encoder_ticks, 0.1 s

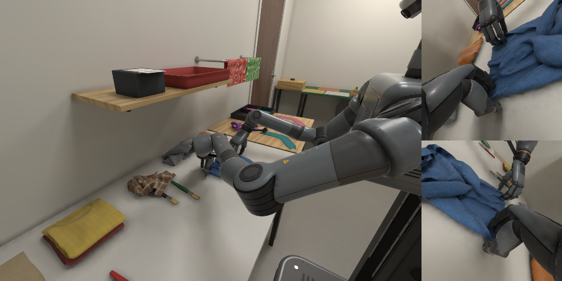R joints 18 23 -11 95 55 -80 -51, 574 -181 798, 7 -1 -100, 34 94 1, 34, tips 17 22 124, 26 72 124, 6 72 125, -15 73 121. L joints 49 37 -58 82 72 -47 -25, 632 40 798, 8 0 -100, -37 93 -3, 34, tips 17 -22 124, 26 -72 125, 6 -73 125, -15 -73 121. Torso joints 644. Base. Camera 232 672 1317, 47 -77 -43, -85 -53 2
2258,2313,1923,3126,2670,1135,1463,34,17,22,124,26,72,124,6,72,125,-15,73,121,2607,2464,1383,2983,2871,1517,1759,34,17,-22,124,26,-72,125,6,-73,125,-15,-73,121,644,0,0,2048

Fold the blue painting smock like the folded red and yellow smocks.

2259,2313,1922,3122,2670,1136,1462,32,17,24,124,26,70,124,6,70,125,-15,69,121,2607,2461,1382,2977,2872,1517,1757,32,17,-25,124,26,-70,125,6,-70,125,-15,-71,121,644,0,0,2048
